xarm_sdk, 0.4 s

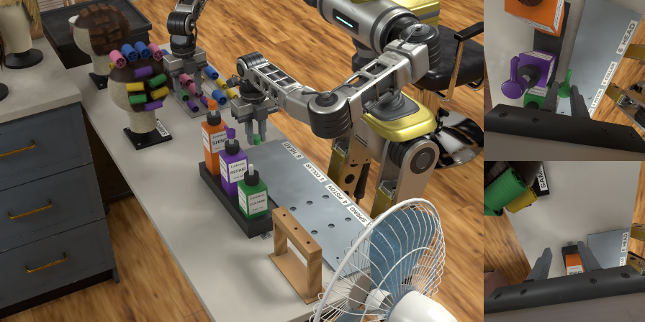R 455 -267 997, 0 0 -100, -100 -4 0, 50. L 380 3 966, 0 0 -100, -100 0 0, 23. Base. Camera 1038 1428 1979, -32 -76 -57, -90 44 -7
right.set_servo_cartesian([455.0, -267.3, 997.2, -180.0, 0.0, -87.8])
right.set_gripper_position(387)
left.set_servo_cartesian([379.9, 2.6, 966.4, -179.9, -0.1, -89.9])
left.set_gripper_position(175)
base.move(0.0, 0.0, 0.0)

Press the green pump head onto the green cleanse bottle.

left.set_servo_cartesian([435.7, 88.5, 1018.3, -180.0, 0.2, -90.3])
left.set_gripper_position(0)
base.move(-0.2, 0.0, 0.0)
